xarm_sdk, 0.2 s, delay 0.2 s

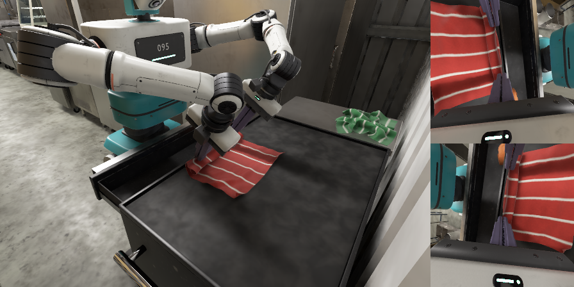R 410 -130 1004, -47 21 -85, 87 -1 -49, 2. L 411 25 1006, -48 -21 -85, -87 0 49, 2. Base. Camera 780 -538 1382, -52 67 -53, 79 61 0
right.set_servo_cartesian([410.4, -130.2, 1004.3, -150.4, -10.5, 83.7])
right.set_gripper_position(16)
left.set_servo_cartesian([411.3, 24.9, 1005.7, 150.4, -10.4, -84.1])
left.set_gripper_position(14)
base.move(0.0, 0.0, 0.0)

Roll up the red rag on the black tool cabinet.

right.set_servo_cartesian([443.3, -130.4, 992.6, -140.0, -8.9, 81.9])
right.set_gripper_position(37)
left.set_servo_cartesian([443.9, 24.4, 993.8, 140.2, -9.3, -82.4])
left.set_gripper_position(0)
base.move(0.1, 0.0, 0.0)
